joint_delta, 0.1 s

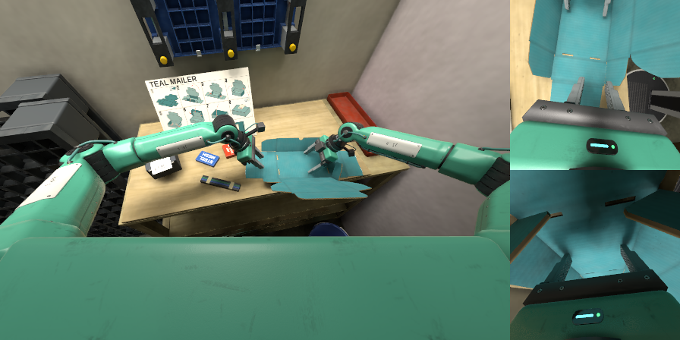R joints 66 55 -91 93 -77 53 -63, 569 -244 30, -1 50 -86, -100 -2 0, 96. L joints 61 31 -79 105 -105 60 -22, 520 -24 104, 2 -55 -83, -100 1 -3, 40. Torso joints 681. Base. Head 0 57. Camera 122 0 658, 54 0 -84, 0 -100 0

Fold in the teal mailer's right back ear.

R494497496496491490499499 L437560502546493414413517 T499 B500500500
